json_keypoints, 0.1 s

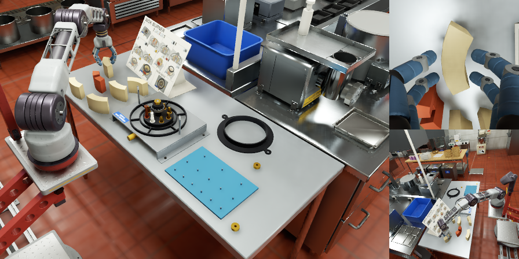R 805 547 79, 0 0 -100, 93 -37 0, 47, tips 18 -31 147, 18 31 147, -18 31 147, -18 -31 147. Base. Camera 31 -988 1012, 52 55 -65, 74 -67 3
{"arm": {"points": [805.8, 547.0, 199.4, 774.4, 559.4, 79.5, 836.2, 534.5, 79.3], "thumb": [18.4, -31.3, 146.6], "index": [18.4, 31.4, 146.6], "middle": [-18.4, 31.1, 146.8], "ring": [-18.4, -31.3, 146.7]}, "base": [0.0, 0.0, 0.000]}

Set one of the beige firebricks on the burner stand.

{"arm": {"points": [805.6, 547.0, 187.7, 774.1, 559.6, 67.8, 836.2, 534.6, 67.6], "thumb": [18.4, -30.8, 146.6], "index": [18.4, 31.0, 146.5], "middle": [-18.4, 30.4, 146.7], "ring": [-18.4, -30.9, 146.6]}, "base": [0.0, 0.1, 0.000]}
